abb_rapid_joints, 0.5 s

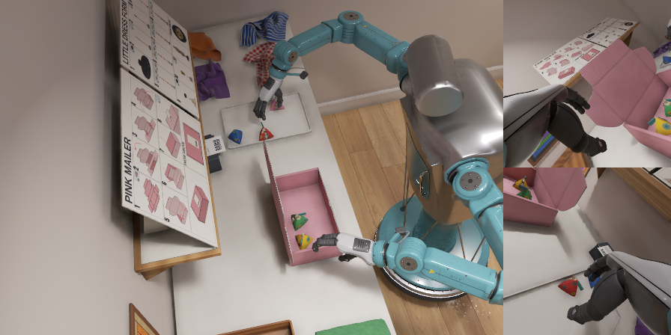R joints 95 70 -72 100 89 -61 -2, 583 -332 887, 1 1 -100, 85 52 1, 66, tips 15 6 124, 22 87 126, 4 87 125. L joints 78 98 -55 131 72 -23 26, 527 309 992, 52 -24 -82, -74 35 -57, 66, tips 15 -7 125, 21 -87 126, 4 -87 125. Torso joints 158. Base. Camera 681 882 2213, 1 -59 -80, -98 15 -12
T_ROB_R: MoveAbsJ [95.2,69.6,-71.5,100.4,89.0,-61.4,-1.6], vmax, fine, tool0;
T_ROB_R: g_MoveTo 66.0;
T_ROB_R: Set_thumb [15.4,6.2,124.4];
T_ROB_R: Set_index [21.6,87.1,125.6];
T_ROB_R: Set_middle [4.3,87.2,125.3];
T_ROB_L: MoveAbsJ [77.8,97.5,-55.4,131.4,72.3,-23.0,26.2], vmax, fine, tool0;
T_ROB_L: g_MoveTo 65.7;
T_ROB_L: Set_thumb [15.4,-6.6,124.7];
T_ROB_L: Set_index [21.2,-87.3,125.6];
T_ROB_L: Set_middle [4.2,-87.3,125.1];
Set_torso [158.2];
Set_base [0.0,0.0,0.0];

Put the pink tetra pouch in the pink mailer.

T_ROB_R: MoveAbsJ [90.7,83.0,-70.4,98.6,93.8,-57.8,-8.0], vmax, fine, tool0;
T_ROB_R: g_MoveTo 66.2;
T_ROB_R: Set_thumb [15.4,5.6,124.4];
T_ROB_R: Set_index [21.6,86.9,125.6];
T_ROB_R: Set_middle [4.3,86.6,125.2];
T_ROB_L: MoveAbsJ [77.8,97.5,-55.5,131.3,72.1,-23.0,26.2], vmax, fine, tool0;
T_ROB_L: g_MoveTo 66.2;
T_ROB_L: Set_thumb [15.5,-6.3,124.7];
T_ROB_L: Set_index [21.2,-87.5,125.6];
T_ROB_L: Set_middle [4.2,-87.5,125.2];
Set_base [0.1,0.0,0.0];
